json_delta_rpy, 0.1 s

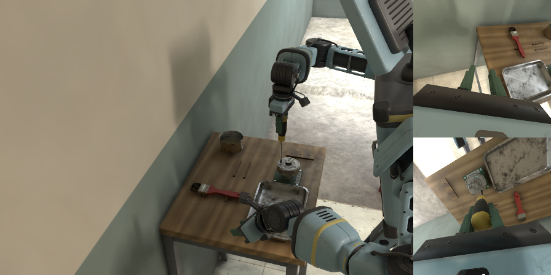R 408 -72 235, 0 0 -100, 20 98 0, 29. L 438 367 179, 64 -30 -71, -42 -91 1, 31. Base. Camera 209 1133 1053, 30 -76 -57, -94 -33 -7

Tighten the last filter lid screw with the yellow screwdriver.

{"right": {"position": {"x": 0.4, "y": 1.0, "z": -0.6}, "rotation": {"roll": -0.2, "pitch": -0.1, "yaw": 12.4}, "grip": 0.01}}
